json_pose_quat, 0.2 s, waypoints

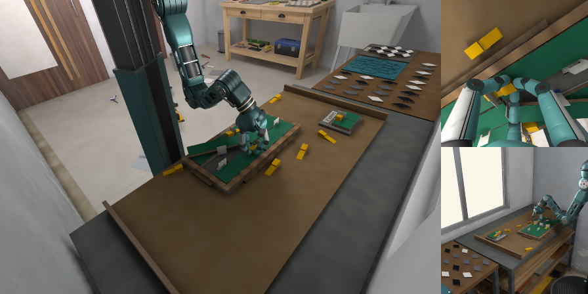R 421 -256 52, 2 -9 -100, -100 0 -2, 11, tips 0 -18 151, 5 3 151, -15 8 151. Base. Camera 522 -842 563, -26 72 -64, 96 28 -7
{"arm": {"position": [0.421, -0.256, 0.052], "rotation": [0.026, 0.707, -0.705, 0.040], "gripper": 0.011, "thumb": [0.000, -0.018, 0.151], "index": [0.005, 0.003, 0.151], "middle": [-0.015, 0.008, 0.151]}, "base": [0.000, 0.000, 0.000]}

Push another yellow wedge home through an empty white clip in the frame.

{"arm": {"position": [0.426, -0.246, 0.050], "rotation": [0.025, 0.709, -0.704, 0.038], "gripper": 0.000, "thumb": [0.000, -0.008, 0.147], "index": [-0.003, -0.001, 0.146], "middle": [-0.005, -0.001, 0.145]}}
